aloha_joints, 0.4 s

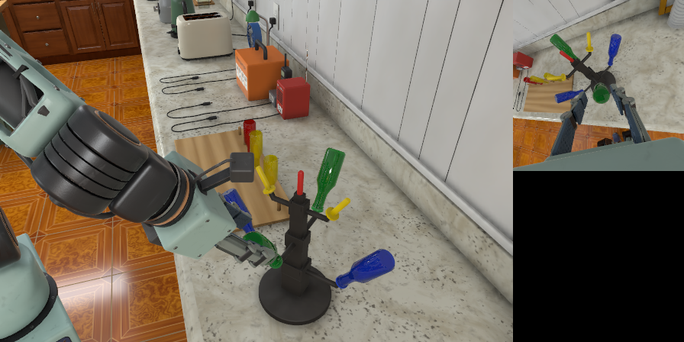R joints 92 -9 26 129 50 59 -79, 338 -244 288, 62 9 -78, -17 -96 -24, 55. Torso joints 419. Base. Camera 101 -559 680, 51 64 -58, 77 -64 -2
[1.613, -0.163, 0.459, 2.250, 0.878, 1.030, -1.371, 0.40, 0.419, 0.000, 0.000, 0.000]

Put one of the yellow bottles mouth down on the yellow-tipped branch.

[1.625, -0.241, 0.537, 2.085, 0.845, 1.158, -1.148, 0.40, 0.419, 0.000, 0.000, 0.000]
